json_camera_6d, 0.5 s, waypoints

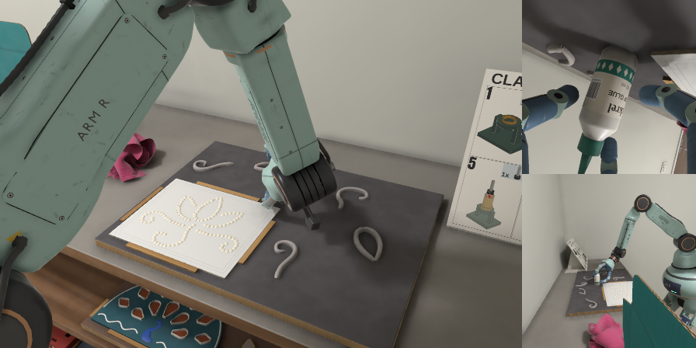R 41 3 906, -8 -2 100, -100 -5 -8, 65, tips 0 -41 147, 35 20 146, -35 20 146. Base. Camera 575, -4 -84 -54
{"arm": {"position": [0.041, 0.003, 0.906], "rotation": [-0.048, 0.999, 0.017, -0.995, -0.046, -0.083], "gripper": 0.065, "thumb": [0.000, -0.041, 0.147], "index": [0.035, 0.020, 0.146], "middle": [-0.035, 0.020, 0.146]}, "base": [0.000, 0.000, 0.000]}

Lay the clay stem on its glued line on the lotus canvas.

{"arm": {"position": [0.047, -0.014, 0.813], "rotation": [-0.048, 0.999, 0.017, -0.995, -0.046, -0.083], "gripper": 0.065, "thumb": [0.000, -0.041, 0.147], "index": [0.035, 0.019, 0.146], "middle": [-0.036, 0.021, 0.146]}, "base": [0.000, 0.000, 0.000]}
